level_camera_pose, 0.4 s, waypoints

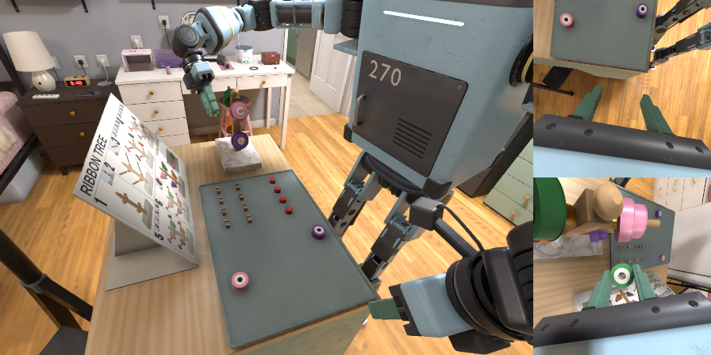R -151 324 726, 39 77 -51, 44 -64 -63, 34. L 193 338 161, -9 93 37, 97 1 23, 63. Base. Camera 530, 2 62 78, 100 -4 0
R462581431539577449544436437034 L548584290491593537597501523063 B500500500

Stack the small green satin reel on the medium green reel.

R460572471554547430532412465000
